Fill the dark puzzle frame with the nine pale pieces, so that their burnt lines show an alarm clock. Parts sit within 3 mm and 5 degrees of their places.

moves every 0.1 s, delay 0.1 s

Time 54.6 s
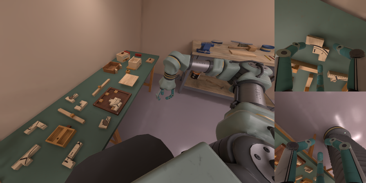C544 R543607355500600500502500400039t500475646i520511647m470517647e608549328 L310636261500600500456500590087t500542647i549472647m451472647e358556213

Lt500486499
Li502499500
Li501499500
hold
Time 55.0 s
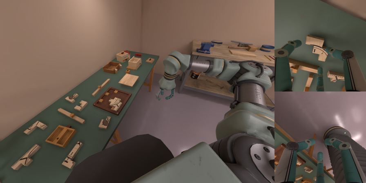C544 R543607355500600500502500400039t500475646i520511647m470517647e608549328 L310636261500600500456500590086t500524647i556468647m444467647e358556213

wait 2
L501502499
L501506499
L501513499
L501518499500501500500
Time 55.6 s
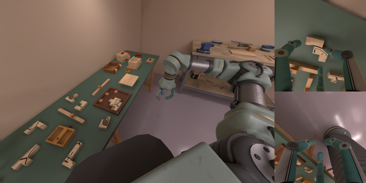C544 R543607355500600500502500400039t500475646i520511647m470517647e608549328 L310638260500600500456500590086t500523647i556468647m444467647e358556213

L501518499
L501514499
L501508500
hold
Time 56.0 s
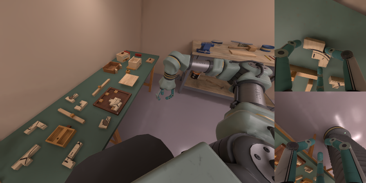C544 R543607355500600500502500400039t500475646i520511647m470517647e608549328 L310643260500600500457500590086t500523646i556468647m444467647e358559215

hold
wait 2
Lt500493501i493504501m507504501
hold
Lt500492500i493504500m507504500
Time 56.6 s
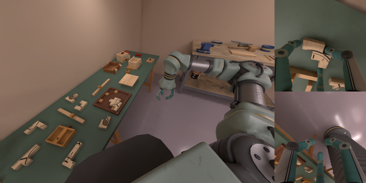C544 R543607355500600500502500400039t500475646i520511647m470517647e608549328 L310644260500600500457500590084t500522647i556468647m444468647e358560215

L501498499t500495499i495503499m504503499
Lt500493498m504503499
Lt500491497i494503499m505504499
Lt500489497i492505500m508505500
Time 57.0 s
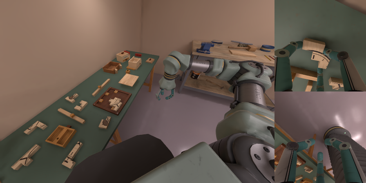C544 R543607355500600500502500400039t500475646i520511647m470517647e608549328 L310644260500600500457500590073t500516647i551471647m449470647e358560215

Lt500488495i490507500m510507500
Li490509500m510508500
Lt500489494i491510500m509509500
hold
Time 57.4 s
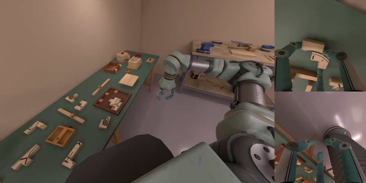C544 R543607355500600500502500400039t500475646i520511647m470517647e608549328 L310644260500600500457500590071t500513647i550469646m450470646e358560215

hold
L501491499
L502481500
L504463502500498501500
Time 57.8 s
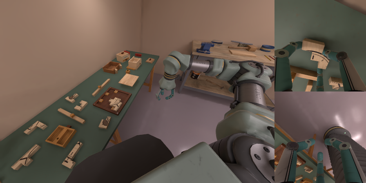C544 R543607355500600500502500400039t500475646i520511647m470517647e608549328 L310643260500600500457500590071t500513647i550470646m450470646e358559215

L510449507500496500500
L525447519500491500500
L541455532500485500500
L555470544500481501500
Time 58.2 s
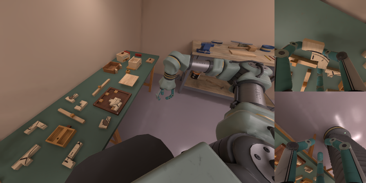C544 R543607355500600500502500400039t500475646i520511647m470517647e608549328 L314629264500600500452500588071t500513647i550470646m450470646e358554211

L562483550500479501500
L565492553500479500500
L567497553500479500500e499498533
L567498553500479500500e501499540
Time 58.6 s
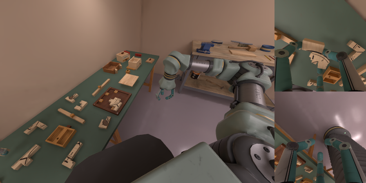C544 R543607355500600500502500400039t500475646i520511647m470517647e608549328 L333624280499600500433499575071t500513647i550470646m450470646e358552213

L567498553500478500500e503499545
L567498553500478500500
L567499553500478500500
L567499553500478500500
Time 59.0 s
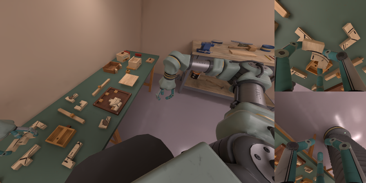C544 R543607355500600500502500400039t500475646i520511647m470517647e608549328 L354623297498600499418499557071t500513647i550470646m450470646e358551226

L567499553501478500500
L567498553501479500500
L567498553501479500500
L566498553501479500500
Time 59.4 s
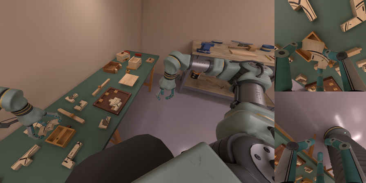C544 R543607354500600500502500400039t500475646i520511647m470517647e608549327 L375624314498600499407499536071t500513647i550470646m450470646e362553244

L566498553501478500500
L566499552500478500500
L566499553501478501500
L566499553501479501500
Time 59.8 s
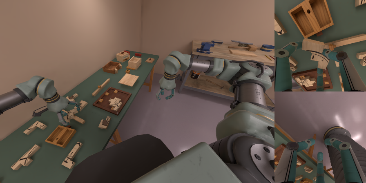C544 R543607354500600500502500400039t500475646i520511647m470517647e608549327 L396624332498600499401498513071t500513647i550470646m450470646e371555264

L566499553501479501500
L566499552501479500500
L566499552501479500500
L565503552501479500500
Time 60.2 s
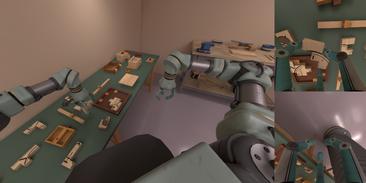C544 R543607354500600500502500400039t500475646i520511647m470517647e608549327 L417624349497600499401497489071t500513647i550470646m450470646e388557283

L562509550501479500500
L551521540501483501500
L537530528501487501500
L521530514
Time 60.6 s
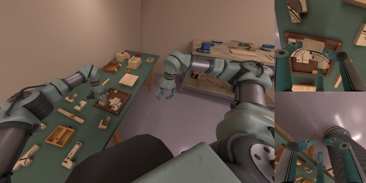C544 R543607354500600500502500400039t500475646i520511647m470517647e608549327 L436628365497600498405497468071t500513647i550470646m450470646e411560298

L509522506
L502512500
hold
hold
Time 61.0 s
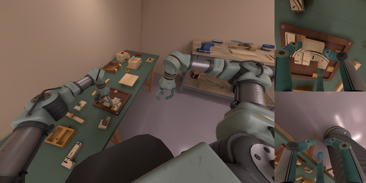C544 R543607354500600500502500400039t500475646i520511647m470517647e608549327 L440635368497600499407496464071t500513647i550470646m450470646e421565301

hold
hold
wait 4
L498498497
hold
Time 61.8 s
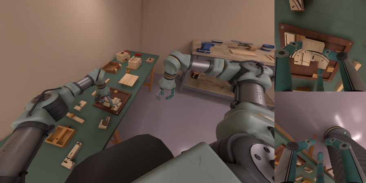C544 R543607354500600500502500400039t500475646i520511647m470517647e608549327 L440636368497600499407496464071t500513647i550470646m450470646e421566301

hold
hold
hold
L499500497500499499500
L498501497500499498500
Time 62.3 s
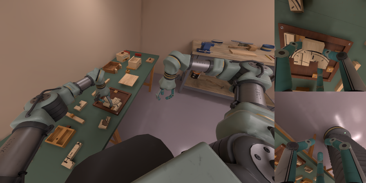C544 R543607354500600500502500400039t500475646i520511647m470517647e608549327 L439636368497600499407496464071t500513647i550470646m450470646e421566301

L498503497
L499503498
L500504498501500499500
L500505498
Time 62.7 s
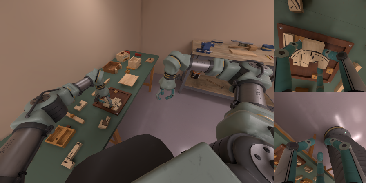C544 R543607354500600500502500400039t500475646i520511647m470517647e608549327 L439637367498600499407498463071t500513647i550470646m450470646e420567301

L500505498
L501504498
L502504499
L502503498
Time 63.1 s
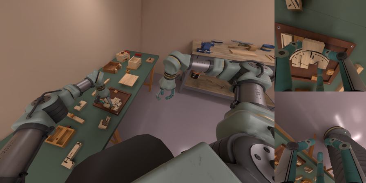C544 R543607354500600500502500400039t500475646i520511647m470517647e608549327 L439639368499600499407499463071t500513647i550470646m450470646e420568300

L501503498
L500502498
L500502498
hold
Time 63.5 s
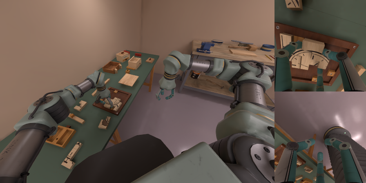C544 R543607354500600500502500400039t500475646i520511647m470517647e608549327 L440640368499600499407499463071t500513647i550470646m450470646e421569301

L500501497
hold
hold
L499499497
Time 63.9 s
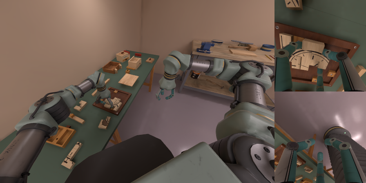C544 R543607354500600500502500400039t500475646i520511647m470517647e608549327 L440641368499600499407499463071t500513647i550470646m450470646e421569301

hold
hold
Lt500508500i505497500m494497500
Lt500506499i507496500m492496500
Lt500506498i508496499m491495498
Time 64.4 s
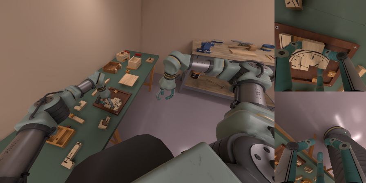C544 R543607354500600500502500400039t500475646i520511647m470517647e608549327 L440641367499600499407499463072t500514646i551469646m449469646e421569300

Lt500504499i505498499m494496499
Lt500501501i500501500m499500500
Li498502501m502502501
Lt500499501
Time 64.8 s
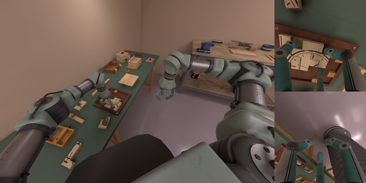C544 R543607354500600500502500400039t500475646i520511647m470517647e608549327 L440641367499600499407499463088t500521645i558466646m441465645e421569300

hold
Lt500499500
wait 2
L500491498
L498482497
L492466491500501500500
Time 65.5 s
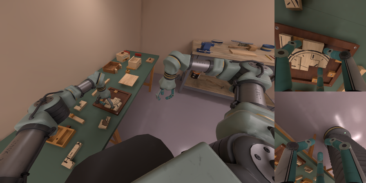C544 R543607354500600500502500400039t500475646i520511647m470517647e608549327 L440641367499600499407499463083t500519646i555468647m443467646e421569300

L484456481500503500500
L469459465500507500500
L455471451500510499500
L445484441499513499500
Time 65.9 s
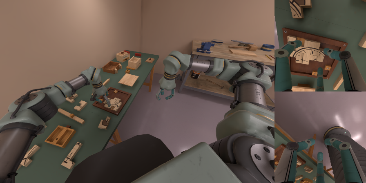C544 R543607354500600500502500400039t500475646i520511647m470517647e608549327 L436629363498600500406498466083t500519646i555468647m443467646e410562297

L441493436499515499500
L441496435499515500500
L441498435499515500500
L441499435500515500500
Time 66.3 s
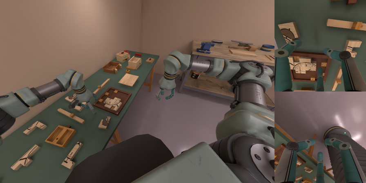C544 R543606354500600500502500400039t500475646i520511647m470517647e608549327 L418626345499600500402499480083t500519646i555468647m443467646e387559282

L441499436500516500500
L440499436500516499500
L440499436499515499500
L440499435499515499500
